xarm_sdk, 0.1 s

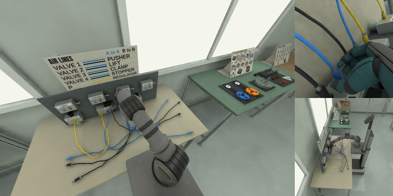R 591 161 83, 33 -23 -92, 0 97 -24, 24, tips 13 21 105, 20 58 105, 5 57 105. Base. Camera 14 127 758, 64 -28 -72, -40 -92 0
arm.set_servo_cartesian([590.9, 161.4, 83.5, -165.2, 18.8, -175.2])
arm.set_gripper_position(249)
arm.move_thumb(12.7, 21.0, 104.5)
arm.move_index(20.1, 57.5, 105.1)
arm.move_middle(4.8, 56.9, 105.3)
base.move(0.0, 0.0, 0.0)

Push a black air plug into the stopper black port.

arm.set_servo_cartesian([567.5, 168.0, 107.9, -165.2, 18.8, -174.1])
arm.set_gripper_position(262)
arm.move_thumb(12.5, 20.7, 104.1)
arm.move_index(20.1, 57.3, 105.0)
arm.move_middle(4.9, 59.3, 105.8)
